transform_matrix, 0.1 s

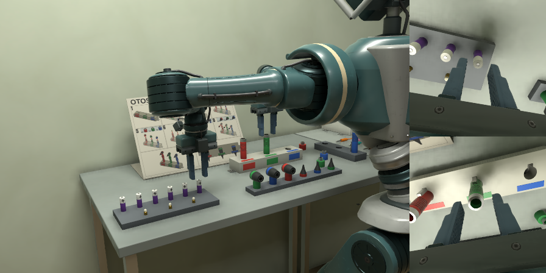R 496 23 923, 0 0 -100, 1 -100 0, 41. L 355 370 875, 0 0 -100, 1 -100 0, 30. Base. Camera -587 796 1248, 87 -42 -24, -44 -89 -5
right matrix: 1.000 0.007 0.003 0.496 0.007 -1.000 -0.003 0.023 0.003 0.003 -1.000 0.923; gripper: 0.041
left matrix: 1.000 0.008 0.000 0.355 0.008 -1.000 -0.005 0.370 0.000 0.005 -1.000 0.875; gripper: 0.030
base: 0.000 0.000 0.000

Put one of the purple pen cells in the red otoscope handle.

right matrix: 1.000 0.005 0.003 0.482 0.005 -1.000 -0.003 -0.011 0.003 0.003 -1.000 0.945
left matrix: 1.000 0.008 0.008 0.355 0.008 -1.000 -0.003 0.369 0.008 0.003 -1.000 0.860; gripper: 0.009
